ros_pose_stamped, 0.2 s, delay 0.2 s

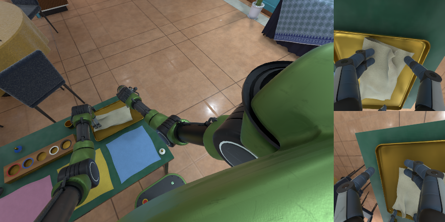R 732 -107 50, 27 0 -96, -96 1 -27, 64, tips 0 -41 145, 12 40 147, -12 40 147. L 695 126 30, 0 0 -100, 100 -1 0, 65, tips 0 42 146, 12 -40 147, -12 -40 147. Base. Head -32 60. Camera 92 -35 902, 42 -27 -87, -53 -85 0
right_pose: {position: {x: 0.7316, y: -0.1072, z: 0.0504}, orientation: {x: -0.697, y: 0.704, z: -0.099, w: 0.097}}
right_gripper: {position: 0.0643}
right_thumb: {thumb_x: 0.0000, thumb_y: -0.0414, thumb_z: 0.1454}
right_index: {index_x: 0.0115, index_y: 0.0401, index_z: 0.1466}
right_middle: {middle_x: -0.0115, middle_y: 0.0400, middle_z: 0.1467}
left_pose: {position: {x: 0.6947, y: 0.1263, z: 0.0305}, orientation: {x: 0.710, y: 0.704, z: -0.001, w: 0.000}}
left_gripper: {position: 0.0649}
left_thumb: {thumb_x: 0.0000, thumb_y: 0.0418, thumb_z: 0.1457}
left_index: {index_x: 0.0115, index_y: -0.0401, index_z: 0.1469}
left_middle: {middle_x: -0.0115, middle_y: -0.0402, middle_z: 0.1467}
base: {forward: 0.0000, left: 0.0000, turn_left: 0.000}
head: {pan: -0.559, tilt: 1.047}

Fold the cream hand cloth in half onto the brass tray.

right_pose: {position: {x: 0.7276, y: -0.1055, z: 0.0604}, orientation: {x: -0.699, y: 0.706, z: -0.082, w: 0.079}}
right_gripper: {position: 0.0650}
right_thumb: {thumb_x: 0.0000, thumb_y: -0.0417, thumb_z: 0.1455}
right_index: {index_x: 0.0115, index_y: 0.0407, index_z: 0.1465}
right_middle: {middle_x: -0.0115, middle_y: 0.0404, middle_z: 0.1468}
left_pose: {position: {x: 0.7076, y: 0.1248, z: 0.0335}, orientation: {x: 0.713, y: 0.701, z: 0.003, w: -0.001}}
left_gripper: {position: 0.0650}
left_thumb: {thumb_x: 0.0000, thumb_y: 0.0424, thumb_z: 0.1456}
left_index: {index_x: 0.0115, index_y: -0.0409, index_z: 0.1469}
left_middle: {middle_x: -0.0115, middle_y: -0.0403, middle_z: 0.1467}
base: {forward: 0.0000, left: -0.0001, turn_left: 0.000}
head: {pan: -0.557, tilt: 1.047}
